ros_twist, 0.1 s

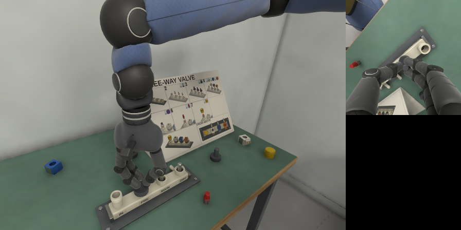R 691 -40 85, 0 0 -100, 84 54 0, 1, tips 0 -13 176, 15 10 177, -15 12 178. Base. Camera 412 152 439, 60 -66 -45, -73 -68 2

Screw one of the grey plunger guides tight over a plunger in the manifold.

twist: {linear: {x: -0.008, y: 0.008, z: 0.001}, angular: {x: 0.02, y: 0.04, z: -1.43}}
gripper: {position: 0.000}
thumb: {thumb_x: 0.000, thumb_y: 0.000, thumb_z: 0.000}
index: {index_x: 0.000, index_y: 0.000, index_z: 0.000}
middle: {middle_x: 0.000, middle_y: 0.000, middle_z: 0.000}
cmd_vel: {linear: {x: 0.000, y: 0.000}, angular: {z: 0.00}}
